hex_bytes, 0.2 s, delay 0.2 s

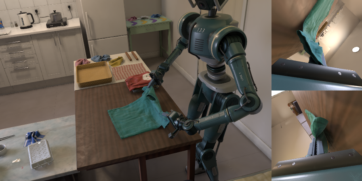R 28 782 1469, -59 37 -72, 44 89 10, 3. L 100 786 1127, -52 17 83, -42 -90 -9, 3. Base. Camera 1656, -4 48 88, 100 9 0

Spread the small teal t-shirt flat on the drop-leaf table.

8057BA7FA88674A798FBC81B85680E7D06DF8C4FBC800800800
